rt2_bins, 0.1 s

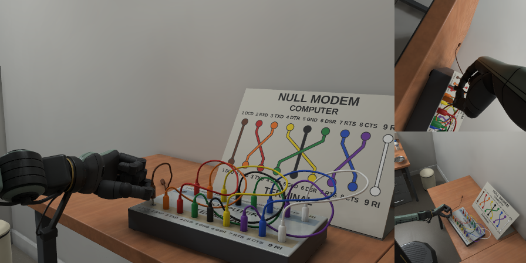R 298 -445 81, -3 -97 -24, 100 -4 4, 0, tips 23 43 128, 26 66 131, 8 54 75, -13 52 67. Base. Camera -465 -399 326, 97 -17 -17, -17 -99 0

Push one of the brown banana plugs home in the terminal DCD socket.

0 128 128 127 128 128 128 254 128 128 128 128 128 128 128 128 128 128 128 128 128 128 128
